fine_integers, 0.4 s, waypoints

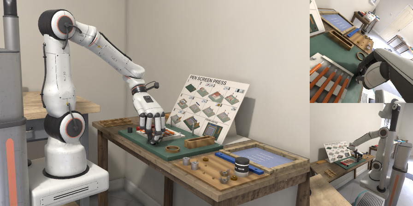R 406 -93 37, 0 0 -100, -13 -99 0, 14, tips 21 48 177, 34 83 179, 8 83 179, -14 61 80, -31 60 72. Base. Camera -464 -1100 455, 64 74 -20, 76 -65 3
40624,-9325,3679,31329,-2041,-68,1371,2065,4808,17655,3388,8346,17872,822,8272,17853,-1410,6105,7959,-3117,5985,7248,0,0,0

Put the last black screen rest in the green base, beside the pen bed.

40666,-9313,3633,31333,-2039,-69,2448,2056,4223,17647,3381,9134,17865,822,9073,17840,-1410,6005,8160,-3117,5885,7448,32,5,0
